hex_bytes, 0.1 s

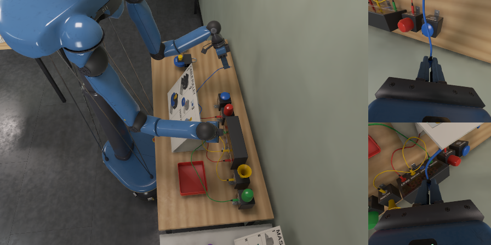R 160 1139 660, 33 83 45, 4 -49 87, 10. L 232 1110 1074, 36 87 -33, 1 35 94, 10. Base. Camera 1379, 0 85 53, 100 0 0

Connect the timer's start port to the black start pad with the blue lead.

8337B18EB7968227D5FEA88C8068F19758277A4FEE800800800
